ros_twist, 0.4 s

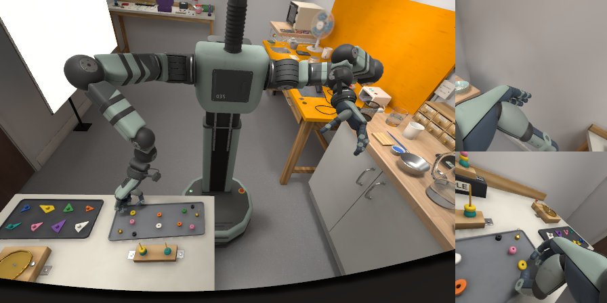R 452 -333 22, 28 17 -94, 50 -87 -1, 14, tips 15 21 90, 14 58 92, 5 37 63, -8 34 55. L 456 260 351, 60 -61 -52, -68 -73 8, 81, tips 13 10 103, 18 -89 104, 3 -89 105, -11 -90 102. Base. Camera 861 -95 682, -72 11 -68, 7 99 9

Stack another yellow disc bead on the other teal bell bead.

right_twist: {linear: {x: 0.015, y: 0.001, z: -0.048}, angular: {x: -0.02, y: 0.00, z: 0.00}}
right_gripper: {position: 0.014}
right_thumb: {thumb_x: 0.000, thumb_y: 0.000, thumb_z: 0.000}
right_index: {index_x: 0.000, index_y: 0.000, index_z: 0.000}
right_middle: {middle_x: 0.000, middle_y: 0.000, middle_z: 0.000}
right_ring: {ring_x: 0.000, ring_y: 0.000, ring_z: 0.000}
left_twist: {linear: {x: 0.001, y: 0.001, z: 0.000}, angular: {x: 0.00, y: 0.00, z: 0.00}}
left_gripper: {position: 0.081}
left_thumb: {thumb_x: 0.000, thumb_y: 0.000, thumb_z: 0.000}
left_index: {index_x: 0.000, index_y: 0.000, index_z: 0.000}
left_middle: {middle_x: 0.000, middle_y: 0.000, middle_z: 0.000}
left_ring: {ring_x: 0.000, ring_y: 0.000, ring_z: 0.000}
cmd_vel: {linear: {x: 0.000, y: 0.000}, angular: {z: 0.000}}
